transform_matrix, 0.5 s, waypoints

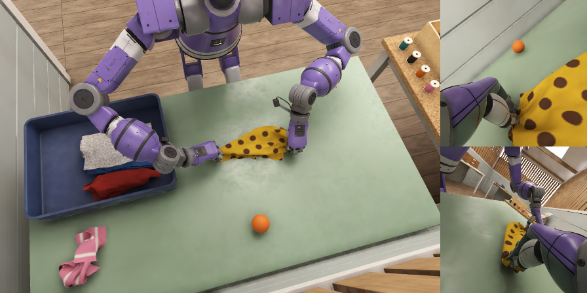R 405 -109 30, -3 31 -95, -13 94 31, 0, tips 11 45 125, 21 48 125, 1 50 127, -12 47 122. L 441 171 18, 0 0 -100, -98 22 0, 0, tips 13 -39 125, 20 -51 126, 3 -50 125, -13 -47 122. Base. Camera 766 -184 1040, -36 10 -93, 25 97 1
right matrix: -0.991 -0.130 -0.026 0.405 -0.132 0.942 0.307 -0.109 -0.016 0.308 -0.951 0.030; gripper: 0.000; thumb: 0.011 0.045 0.125; index: 0.021 0.048 0.125; middle: 0.001 0.050 0.127; ring: -0.012 0.047 0.122
left matrix: -0.221 -0.975 -0.002 0.441 -0.975 0.221 0.000 0.171 0.001 0.002 -1.000 0.018; gripper: 0.000; thumb: 0.013 -0.039 0.125; index: 0.020 -0.051 0.126; middle: 0.003 -0.050 0.125; ring: -0.013 -0.047 0.122
base: 0.000 0.000 0.000

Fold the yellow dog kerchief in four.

right matrix: -0.991 -0.129 -0.027 0.405 -0.131 0.942 0.307 -0.109 -0.014 0.308 -0.951 0.030; thumb: 0.018 0.073 0.112; index: 0.019 0.032 0.117; middle: 0.005 0.040 0.121
left matrix: -0.253 -0.967 -0.001 0.436 -0.967 0.253 0.000 0.169 0.000 0.001 -1.000 0.038; thumb: 0.018 -0.068 0.112; index: 0.020 -0.033 0.118; middle: 0.004 -0.043 0.121; ring: -0.013 -0.048 0.122
